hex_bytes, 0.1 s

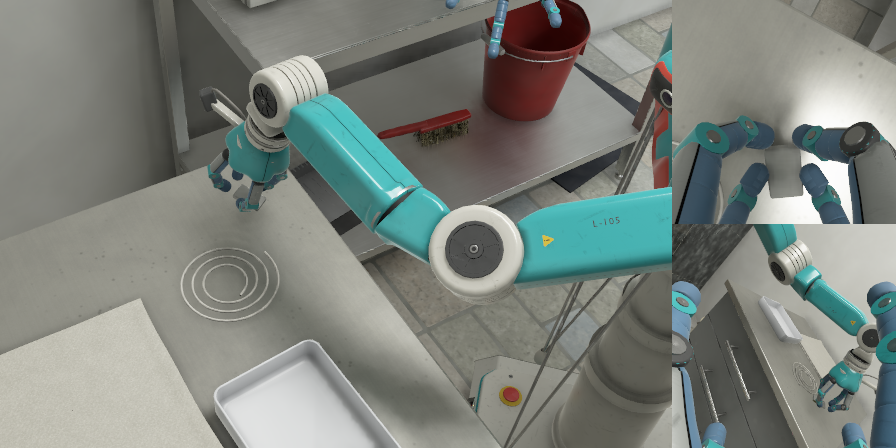R 262 687 1021, -22 7 -97, -98 -2 22, 126, tips 0 -73 123, 72 0 123, 0 72 123, -72 0 123. L -94 834 811, -31 93 19, -19 -26 95, 27, tips 0 17 122, 18 0 122, 0 -24 123, -25 0 123. Camera 887, 3 75 67, 100 -4 0

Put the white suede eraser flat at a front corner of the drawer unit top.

8008008008008008000008008008008008008008008008008008008007C387D8737F6818804E5F800800800800800800800800800800800800
